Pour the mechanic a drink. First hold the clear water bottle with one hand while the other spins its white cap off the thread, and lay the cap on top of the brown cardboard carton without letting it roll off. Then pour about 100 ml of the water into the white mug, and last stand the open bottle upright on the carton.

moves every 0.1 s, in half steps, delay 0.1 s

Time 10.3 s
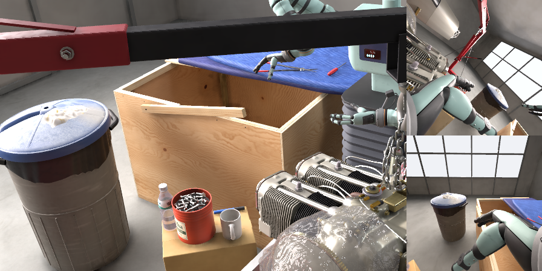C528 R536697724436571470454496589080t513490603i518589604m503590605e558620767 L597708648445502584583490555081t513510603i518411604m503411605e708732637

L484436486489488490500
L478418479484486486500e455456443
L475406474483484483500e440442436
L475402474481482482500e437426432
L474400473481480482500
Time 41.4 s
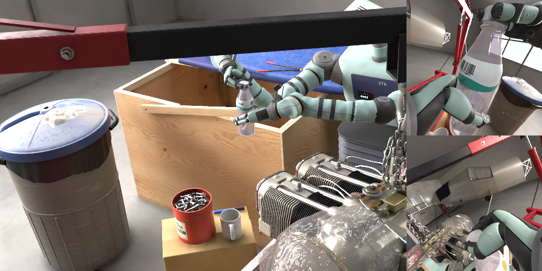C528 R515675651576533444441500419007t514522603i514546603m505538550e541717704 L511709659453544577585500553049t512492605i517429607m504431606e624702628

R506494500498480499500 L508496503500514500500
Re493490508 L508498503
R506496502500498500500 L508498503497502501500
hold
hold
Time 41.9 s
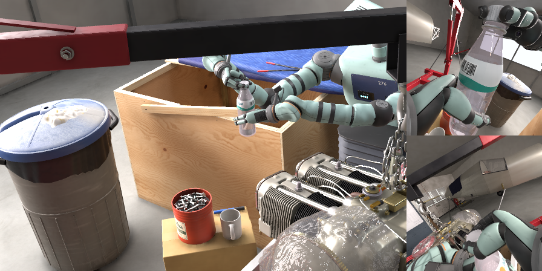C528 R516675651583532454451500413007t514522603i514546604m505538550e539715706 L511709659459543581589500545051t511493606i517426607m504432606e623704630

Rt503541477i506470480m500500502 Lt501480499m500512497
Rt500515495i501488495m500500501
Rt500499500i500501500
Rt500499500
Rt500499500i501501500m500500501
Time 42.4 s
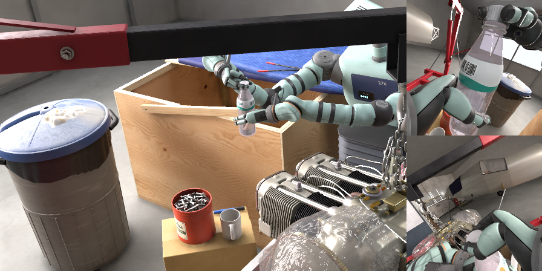C528 R516675651583532454451500413010t515520603i514548604m505538549e539715706 L511709659459543580589500545051t512493606i517426607m504432606e623704630

R504496499i501502500 L506496502
Rt499497500i499508501m500500503
Rt499492500i499515501m500498508
Rt498487500i498517501m500497510
Ri499513500m500499508
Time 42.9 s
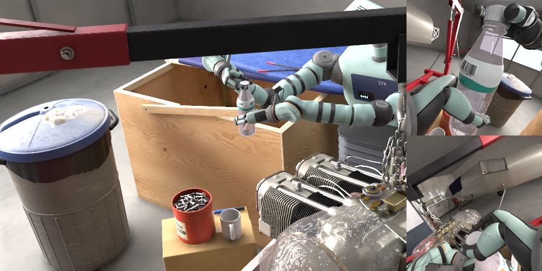C528 R516675651583532454451500413020t514515604i514557605m505538553e539715706 L511710659459543580589500545051t511493605i517427607m504432606e623704630

Rt499497501m500501510 Lt503480499
Rt500502501m500502509
Rm500502508
Rm500502506
hold
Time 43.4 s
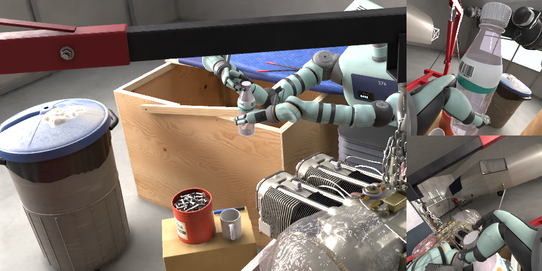C528 R516675651583532454451500413032t513508605i513569605m505537565e539715706 L511710659459543581589501545051t511493605i517427607m505431606e624704629

Lt504480499i500508500m498512497
Rm499501502
hold
R506496500m500501500
R504494501
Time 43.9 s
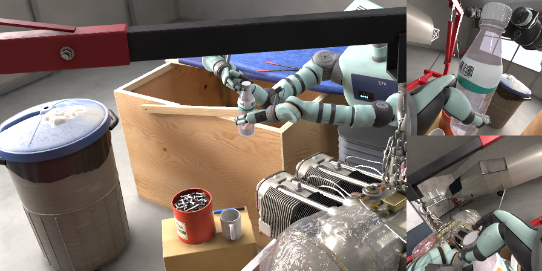C528 R516675651583532454451500413032t513509605i513569605m505538567e539715706 L511710659459542581589501545050t511492605i517429607m504431606e624705629

R501490503m500500499
R495482507 Lt505480499
R489472513m500499499
R484466515502502501500m500499498
R482464515504504501500m500498497
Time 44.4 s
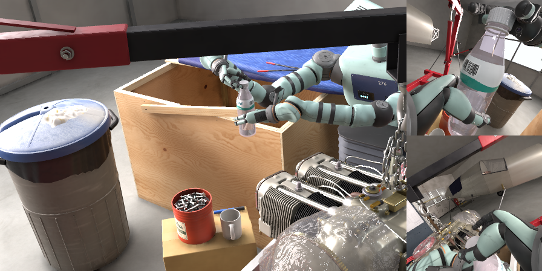C528 R513672652583532454452500413032t513509605i513570605m505538566e538711707 L511710659459543580589501545050t513492606i517429607m503432606e623704630

R487468512509508505500
R494476511514514507500
R502484507518520509500 Lt501480499m500511498
R507488505522522510500
R509490503524522511500
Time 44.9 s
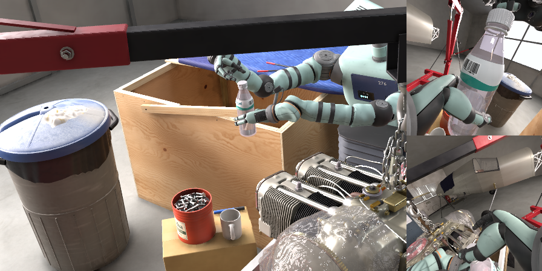C528 R509666655576541450443506418031t513509605i513569605m505536563e535702711 L511710659459544580589500545050t514492606i517429607m503432606e623704630

R510492502524522511500e493486514
R510492502524524511500e490484522
R510492502524524511500e490476522
R510490502526522511500e496472518
R513490500526522511500e496466516
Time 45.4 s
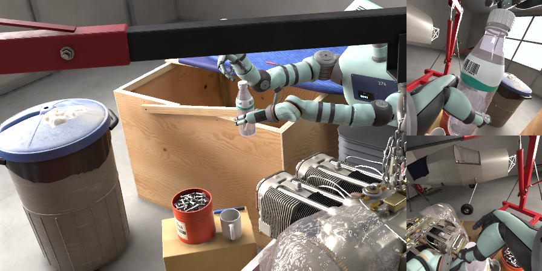C528 R510665655558562447424518438031t513509605i513569605m505536563e533696717 L511710659459544580589500545050t513492606i517428607m502431606e623704630

R511492500524524511500e496464516
R511492500524522511500e499464519
R511492500524522511500e502458511
R511492500524522511500e505456508
R511492500524522511500e508452507
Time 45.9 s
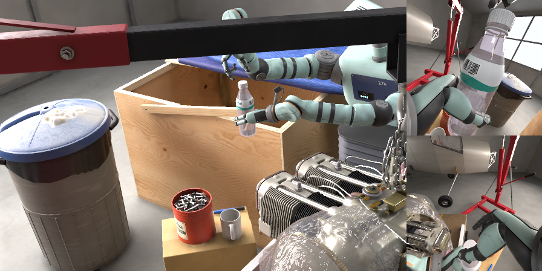C528 R511665655541578452412521458031t513509605i513569605m505536563e532687722 L511710659459544580589500545050t513492606i517428607m502431606e623704630

R511492500524524511500e511450504 Lt501480499m501511498
R511492500524524511500e516452497 Le495502507
R511492498526522511500e521452489
R511492498526522511500e524454487
R511492498524522511500e526452486
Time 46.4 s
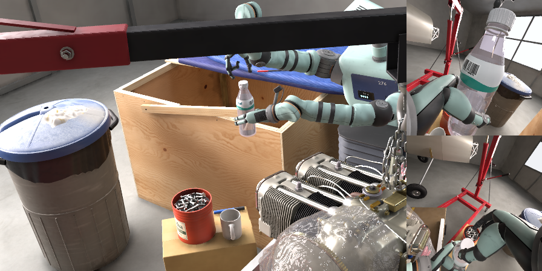C528 R512664654522592467403518486031t513509605i513569605m505536563e537671724 L511710659459544580589500545050t512492606i517428607m503431606e623704630

R511494498524522511500e529454479
R510494497524524511500e533460474
R510494497526524511500e538462467
R511494498526522511500e540464466
R511494500522520510500e538470467
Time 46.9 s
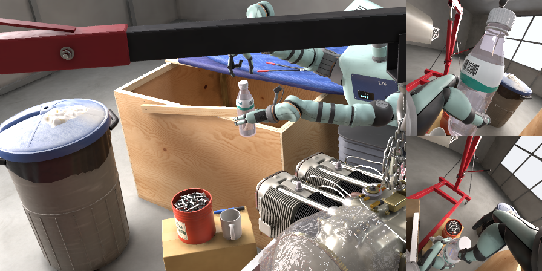C528 R513664654507599487401508512031t513509605i513569605m505536563e547658718 L511710659459544580589500545050t512492606i517428607m503431606e623704630

R509494499518516509500e535478468
R508494501512512507500
R506496502507508505500
R506498502503502503500
hold
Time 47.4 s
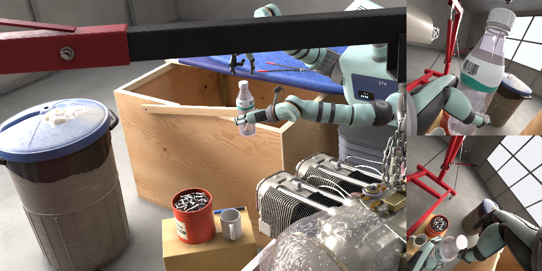C528 R514663654501600499403501524031t513509605i513569605m505536563e553654714 L511710659459544580589500545050t512492606i517428607m503431606e623704630

R506496502
hold
hold
hold
R506498500
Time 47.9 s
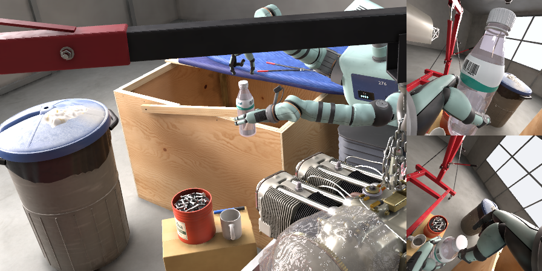C528 R514663654500600499403500524031t513509605i513569605m505536563e552654714 L511710659459544580589500545050t512492606i517428607m503431606e623704630

R508498501
hold
hold
hold
R504502501500504500500
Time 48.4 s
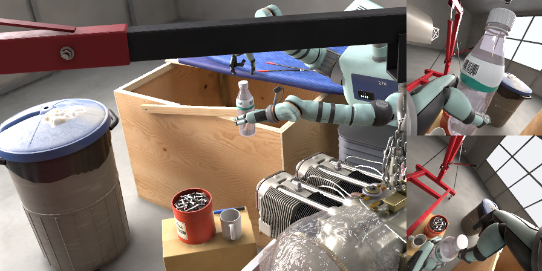C528 R514663654500600499403500524031t513509605i513569605m505536563e552654714 L511710659459544580589500545050t512492606i517428607m503431606e623704630

R503508503500508500500e504500495
R503518503500512500500e505496498
R502524505500516500500e503498497
R502528507500520500500e504500495 Lt503480499i501506500
R502528507500520500500t500502500i500497500e505500491
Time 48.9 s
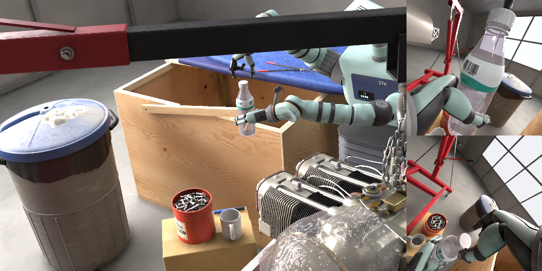C528 R513668654500600500405500533031t513509605i513569605m505536563e553652715 L511710659459544580589500545050t512492606i517428607m503431606e623704630

R501520504500514500500t500504500i500495500e506500489
R503510503500508500500i500495500
R506502502t500504500i500495500
R506498502499502502500t500504500i500495500
Rt500504500i500496500
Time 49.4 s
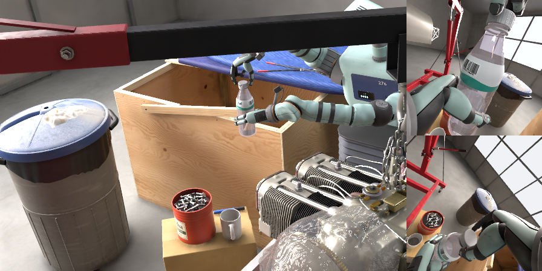C528 R513673655500600500410500543025t513512605i513564605m505536563e554651715 L511710659459544580589500545049t512492606i518429607m503431606e623704630

Rt500505500i500496500
Rt500505500i500496500
R504496501500496500500t500505500i500496500
R504496501500480500500t500502499i500499500
R504498501500460500500t500507498i501494498m500501498e474510529
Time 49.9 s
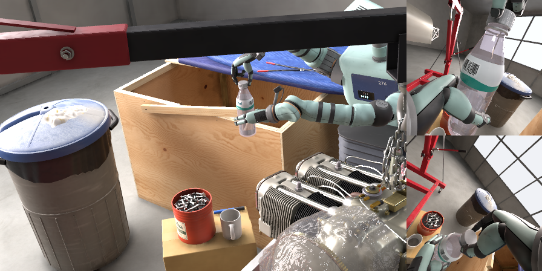C528 R513673655500600499409500541017t513518605i513560605m505536563e553651717 L511710659459544580589500545049t512492606i518429607m503431606e623704630

R504498501500434500500t500512497i501488497m500500497
R506496502500414500500t500513497i502487497
R504494501500406500500t500513497m500500497e442556553
R504496501500406500500i502487497
R504496501499406497500m500500497
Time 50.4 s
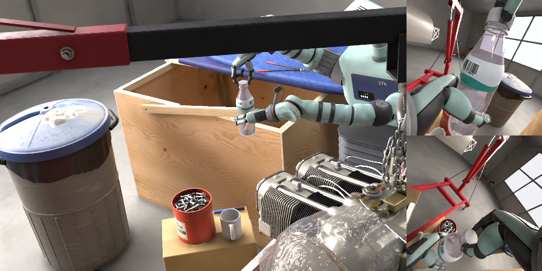C528 R513673655500600500402500479015t514519604i513559605m505536559e543658729 L511710659459544580589500545049t513492606i518429607m503431606e623704630

R504496501499404497500
R504496501500404500500m500500497
R504496499500406500500
R504496499499406497500
R504496501499404497500m500501498
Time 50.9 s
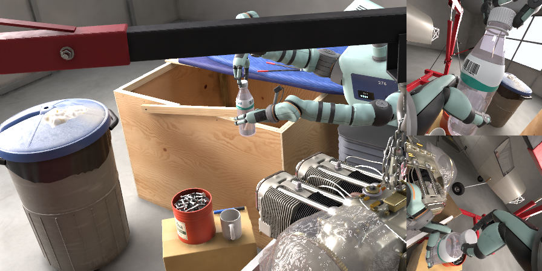C528 R513673655500600500464500407016t514519604i513559605m505537555e534672735 L511710659459544580589500545049t512492606i518429607m503431606e623704630

R504496501500404500500
R504496499500410500500
R504496499500426500500
R506496500499446502500
R508496501499472502500
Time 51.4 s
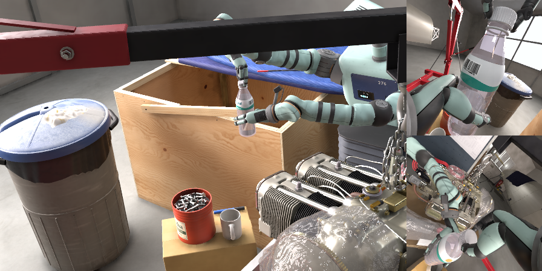C528 R512673655501600500542499409016t514519604i513558605m505538553e539670719 L511710659459544580589500545049t513492606i518429607m503431606e623704630

R508498503501492503500
hold
hold
Rt500510498i501490498
Rt500503499i500497499
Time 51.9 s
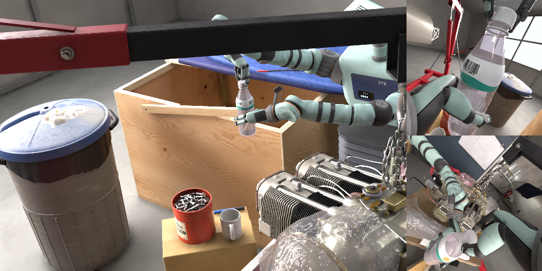C528 R513673655500600500549500413016t514519604i513558605m505538553e540670718 L511710659459544580589500545049t513492606i518429607m503431606e623704630

R506496502t500499500i500501500
Rt500499500i500501500
Rt500498500i500502500
Rt500498500i500502500
Rt500495500i500505500m500500501
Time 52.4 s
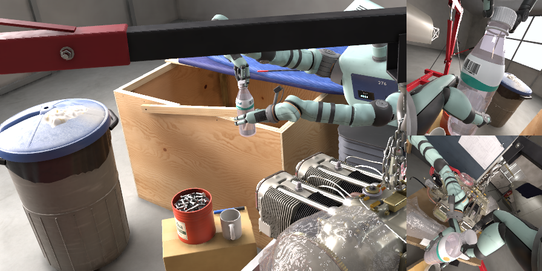C528 R513673655500600500548500413019t514517604i513561605m505538553e540670718 L511710659459544580589500545049t513492606i518429607m503431606e623704630

Rm500499505
Rm500499506
Rt500498500i500502500m500499506
Rt499499500m500500504
Rm500500503
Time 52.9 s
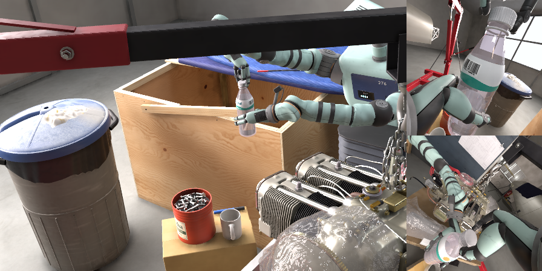C528 R513673655500600500548500413026t513512604i513566605m505536560e540670718 L511710659459544580589500545049t513492606i518429607m503431606e623704630

R506498502500502500500
R506498502500520500500
R506496502500542500500
R505496504500566500500
R506496502500584500500
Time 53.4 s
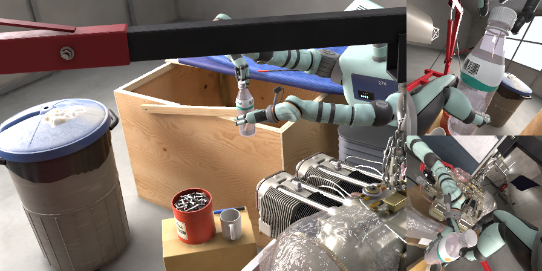C528 R513673655500600501528501404027t513512604i513566605m505536562e535673727 L511710659459544580589500545049t513492606i518429607m503431606e623704630

R506496500498592499500
R506496500498594499500
R504496499500594500500
R504496499500594500500
R504496501499594502500
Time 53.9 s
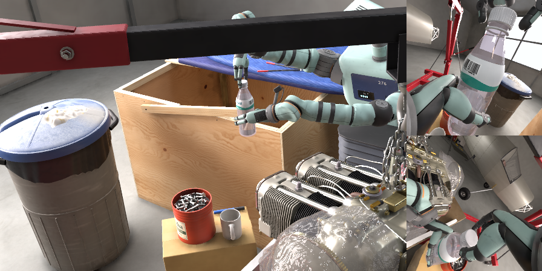C528 R513673655501600500451501413027t513512604i513566605m505536562e535669736 L511710659459544580589500545049t513492606i518429607m503431606e623704630

R504496501499594502500
R504496499500594500500
R506496500500594500500
R506496500502596501500
R504494499502592501500
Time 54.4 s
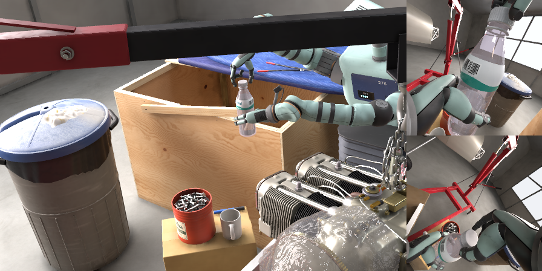C528 R513673655501600499400501493027t513512604i513566605m505536562e546656725 L511710659459544580589500545049t513492606i518429607m503431606e623704630

R504494499501574503500
R506494502501554503500
R506494502499530502500
Li499506501
hold
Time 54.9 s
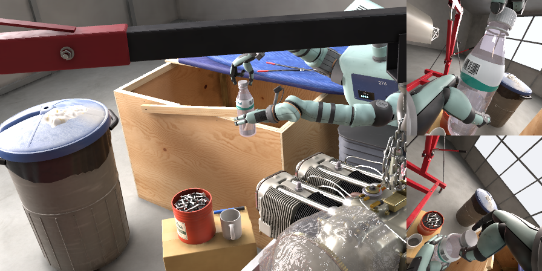C528 R513673655500600499410500544027t513512604i513566605m505536562e555651715 L511710659459544580589500545049t513492606i518429607m503431606e623704630

R506498502t500503500i500497500
Rt500505500i500495500
Rt500505500
Rt500504500i500495500
Rt500504500i500495500
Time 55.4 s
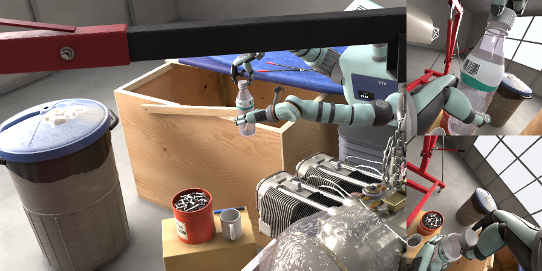C528 R513673655500600499410500544021t513516604i513562605m505536562e555651715 L511710659459544580589500545050t513492606i517427607m503431606e623704630

Rt500504500
Rt500501500i500498500
Rt500506499i500493499m500500499
Rt501511498i501488497m500500497
Rt501513497i501487496
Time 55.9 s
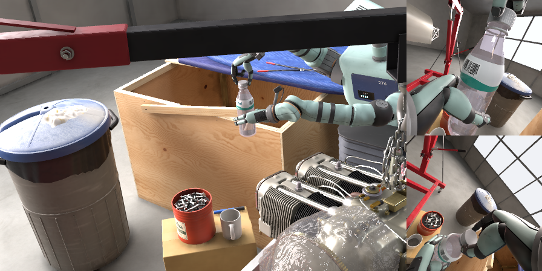C528 R513673655500600499410500544017t513518604i513559606m505536561e555651715 L511710659459544580589500545050t513492606i517427607m503431606e623704630

Rt502515497i502486497m500500497
Ri502487497m500500497
hold
Rt501514497i501486496m500500497
R504496501500496500500
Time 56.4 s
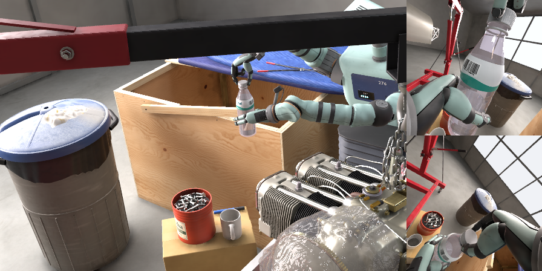C528 R513673655500600499410500544016t513519605i513559605m505536557e555651715 L511710659459544580589500545050t513492606i517427607m503431606e623704630

R504496501500480500500
R506496502500460500500m500500498
R506496502500434500500
R504496501500414500500e449536558
R503496503500408500500m500501499
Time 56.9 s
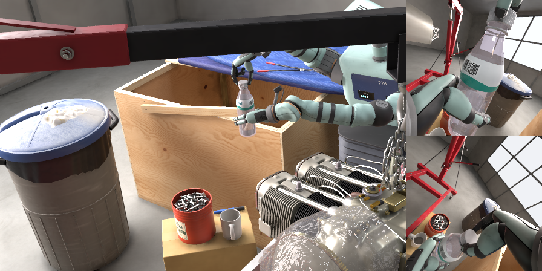C528 R513673655500600500401500514016t513519605i512558605m505536554e548653723 L511710659459544580589500545050t512492606i517427607m503431606e623704630

R504496501500406500500 Lt501481499m500511498
R504496499498404499500
R504496499498404499500
R504496501500406500500
R504496501501406498500
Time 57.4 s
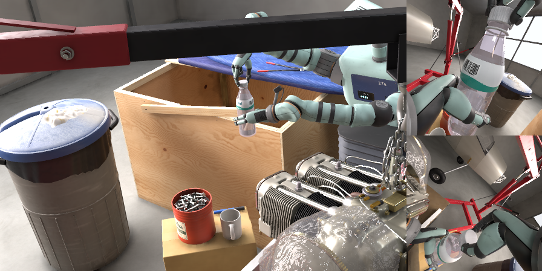C528 R513673655500600500427500432016t513519605i512558605m505537553e537665736 L511710659459544580589500545050t512492606i517427607m503431606e623704630

R504496501501404498500
R503498499499404497500
R503498499498406499500
R504498499500410500500
R506496500500426500500t499514497
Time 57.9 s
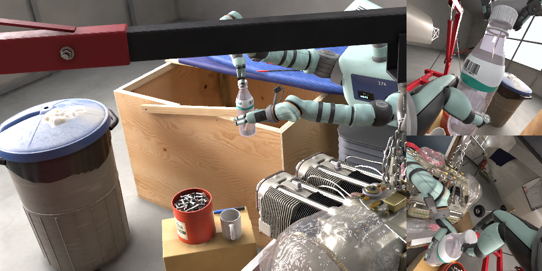C528 R512673655501600500517500401016t513519605i512558605m505537553e536672726 L511710659459544580589500545050t512492606i517427607m503431606e623704630

R506496500499446502500
R508498503501472503500
R508498503
hold
R506498502500500500500
